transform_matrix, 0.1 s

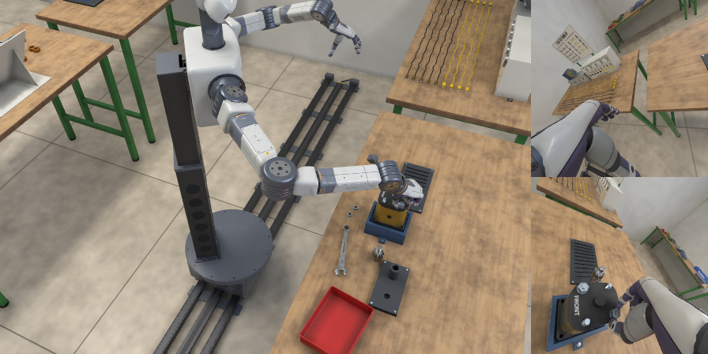R 582 -530 180, -1 0 -100, 96 27 -1, 10, tips 15 29 124, 15 65 125, 7 44 64, -10 42 57, -22 41 51. L 590 205 298, 0 0 -100, -100 0 0, 96, tips 15 12 123, 21 -106 124, 4 -106 125, -13 -107 122, -28 -104 102. Base. Camera 9 -1438 1372, 9 68 -73, 99 -17 -3
right matrix: -0.271 0.962 -0.005 0.582 0.962 0.271 -0.002 -0.530 -0.001 -0.006 -1.000 0.180; gripper: 0.010; thumb: 0.015 0.029 0.124; index: 0.015 0.065 0.125; middle: 0.007 0.044 0.064; ring: -0.010 0.042 0.057; little: -0.022 0.041 0.051
left matrix: 0.000 -1.000 0.000 0.590 -1.000 0.000 -0.001 0.205 0.001 0.000 -1.000 0.298; gripper: 0.096; thumb: 0.015 0.012 0.123; index: 0.021 -0.106 0.124; middle: 0.004 -0.106 0.125; ring: -0.013 -0.107 0.122; little: -0.028 -0.104 0.102
base: 0.000 0.000 0.000

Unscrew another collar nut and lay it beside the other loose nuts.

right matrix: 0.082 0.997 -0.006 0.583 0.997 -0.082 0.000 -0.530 -0.001 -0.006 -1.000 0.180; gripper: 0.012; thumb: 0.015 0.027 0.124; middle: 0.006 0.043 0.069; ring: -0.010 0.040 0.062; little: -0.022 0.040 0.054
left matrix: 0.000 -1.000 0.000 0.590 -1.000 0.000 0.000 0.205 0.000 0.000 -1.000 0.298
